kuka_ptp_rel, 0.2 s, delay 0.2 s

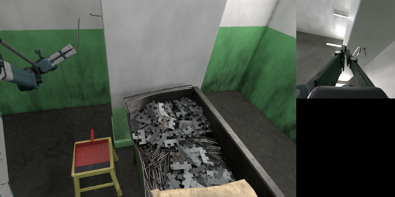R joints -55 56 128 -118 96 -105, 820 662 1101, 66 -59 46, 72 67 -18, 4. Torso joints 19. Camera 185 -266 1561, 68 38 -63, 52 -85 6

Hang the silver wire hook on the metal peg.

PTP_REL {A1 0.13, A2 4.63, A3 -4.48, A4 -1.60, A5 -0.48, A6 0.81}
GRIP(0.1)
